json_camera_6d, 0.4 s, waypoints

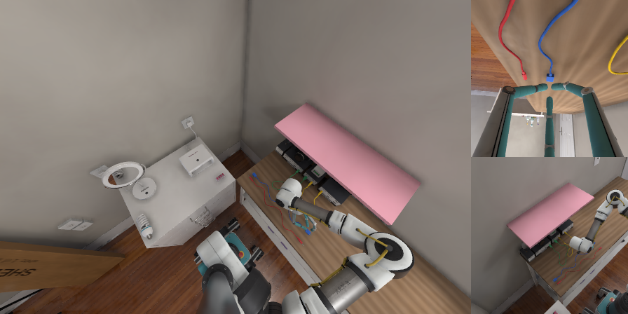R 396 387 865, 44 81 38, 89 -44 -10, 18, tips 0 -11 199, 10 6 200, -21 12 200. Base. Camera 1759, 0 -47 -88
{"arm": {"position": [0.396, 0.387, 0.865], "rotation": [-0.080, -0.382, 0.921, 0.894, -0.436, -0.104], "gripper": 0.018, "thumb": [0.000, -0.011, 0.199], "index": [0.010, 0.006, 0.200], "middle": [-0.021, 0.012, 0.200]}, "base": [0.000, 0.000, 0.000]}

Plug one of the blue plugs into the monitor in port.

{"arm": {"position": [0.396, 0.404, 0.894], "rotation": [-0.027, -0.387, 0.922, 0.916, -0.380, -0.132], "gripper": 0.018, "thumb": [0.000, -0.011, 0.199], "index": [0.009, 0.006, 0.200], "middle": [-0.021, 0.012, 0.200]}, "base": [0.000, 0.000, 0.000]}
